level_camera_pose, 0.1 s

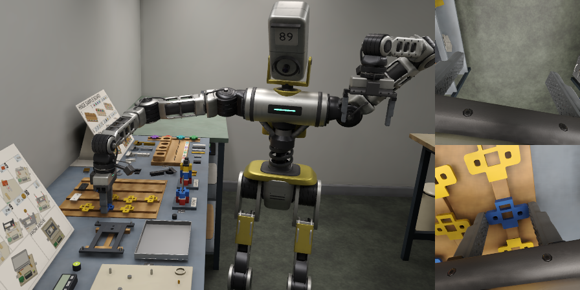R -339 574 1160, 0 100 0, 1 0 -100, 54. L 437 243 1101, 0 100 0, 98 0 -21, 110. Base. Camera 595, 1 29 96, 100 -4 0
R415644540500600500501500400054 L609561525500600500598500479110 B500500500

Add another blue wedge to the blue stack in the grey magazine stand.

R416641540500600500501500400044
